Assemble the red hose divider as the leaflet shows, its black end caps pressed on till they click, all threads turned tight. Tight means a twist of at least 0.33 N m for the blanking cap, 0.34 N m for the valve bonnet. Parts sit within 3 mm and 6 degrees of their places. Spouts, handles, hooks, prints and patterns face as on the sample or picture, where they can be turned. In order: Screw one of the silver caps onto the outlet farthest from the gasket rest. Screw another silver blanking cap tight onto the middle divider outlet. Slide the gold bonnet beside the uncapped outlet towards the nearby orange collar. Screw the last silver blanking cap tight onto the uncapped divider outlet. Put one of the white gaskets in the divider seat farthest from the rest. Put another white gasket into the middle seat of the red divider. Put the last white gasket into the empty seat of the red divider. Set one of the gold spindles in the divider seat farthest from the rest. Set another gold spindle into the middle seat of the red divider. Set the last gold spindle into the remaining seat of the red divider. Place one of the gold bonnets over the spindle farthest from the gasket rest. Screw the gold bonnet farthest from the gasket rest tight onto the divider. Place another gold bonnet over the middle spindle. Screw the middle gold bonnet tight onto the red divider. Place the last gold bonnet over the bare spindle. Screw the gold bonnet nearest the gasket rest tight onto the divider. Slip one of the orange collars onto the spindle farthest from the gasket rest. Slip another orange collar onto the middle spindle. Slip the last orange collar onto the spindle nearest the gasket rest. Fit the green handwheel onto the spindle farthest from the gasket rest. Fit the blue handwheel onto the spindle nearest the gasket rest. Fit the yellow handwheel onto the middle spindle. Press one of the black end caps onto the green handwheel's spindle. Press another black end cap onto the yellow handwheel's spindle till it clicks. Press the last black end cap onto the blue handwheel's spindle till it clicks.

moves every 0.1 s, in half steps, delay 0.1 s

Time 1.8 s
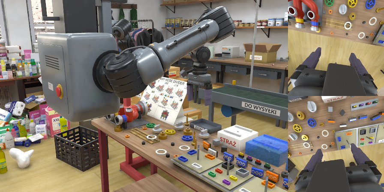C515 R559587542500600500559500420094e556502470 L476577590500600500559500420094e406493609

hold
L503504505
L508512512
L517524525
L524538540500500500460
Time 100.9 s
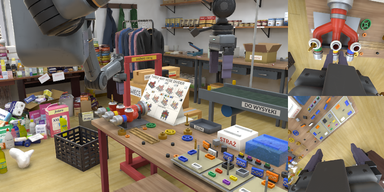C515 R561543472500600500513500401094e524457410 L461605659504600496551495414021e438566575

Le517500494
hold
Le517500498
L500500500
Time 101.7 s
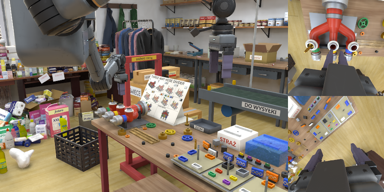C515 R561543472500600500513500401094e524457410 L462606657504600495549493413021e445566573

L581516407490542489500e553510440
L578514410492542488500
L578514410492540488500
L580516409491542487500
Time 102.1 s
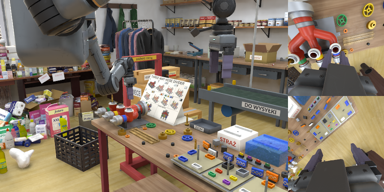C515 R561543472500600500513500401094e524457410 L478609639509599487520485403029e455568560

L580516409493542486500
L578516410493540486500
L578516410492540484500
L578514410494540483500
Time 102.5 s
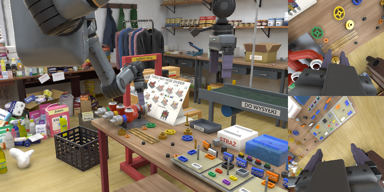C515 R561543472500600500513500401094e524457410 L496612618513597478487480403029e463568546

L580514409496540482500
L580514409495540480500
L580514409497538479500
L578514410497538479500
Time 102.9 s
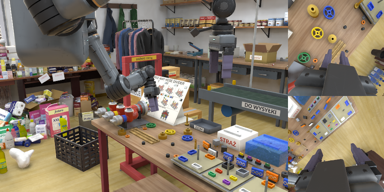C515 R561543472500600500513500401094e524457410 L514616598518593469455480413029e469566534

L578514410497538479500
L579512412497538477500
L578514410497538477500e520486477
L578516410497534477500e520486490
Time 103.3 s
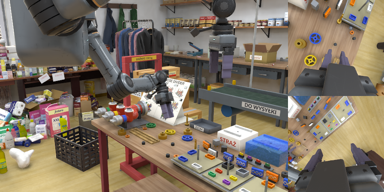C515 R561543472500600500513500401094e524457410 L532619578523589461428488431029e473563526

L579514412499528480500e511494499
L574514415499520485500e497502504
L564516426498510492500
L553518440
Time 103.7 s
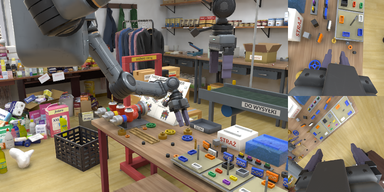C515 R561543472500600500513500401094e524457410 L549622557526585454414499449029e475562525

L533518464
L516516483
L505510496
hold
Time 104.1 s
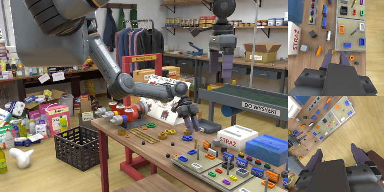C515 R561543472500600500513500401094e524457410 L557626548526585454413500450029e473563527

hold
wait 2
L500502500
L502510499
L502522499
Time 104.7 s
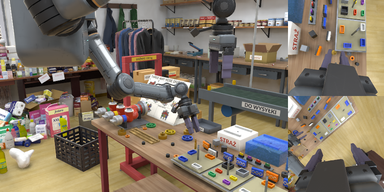C515 R561543472500600500513500401094e524457410 L558626548527585454413500450029e473563528

L501536502
L500548500
L500550500
L500546500
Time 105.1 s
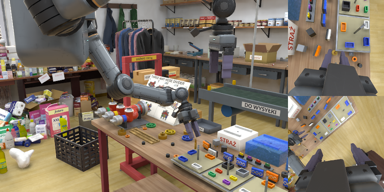C515 R561543472500600500513500401094e524457410 L558634548526585454413500450029e471565533

L500534500
L500522500
L500510500
hold
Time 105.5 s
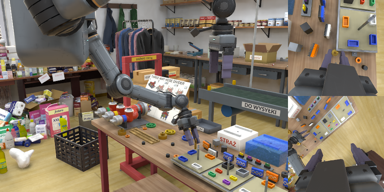C515 R561543472500600500513500401094e524457410 L558642548526585454413500450029e470565537

hold
L500500500500500500472
hold
hold
L500500500
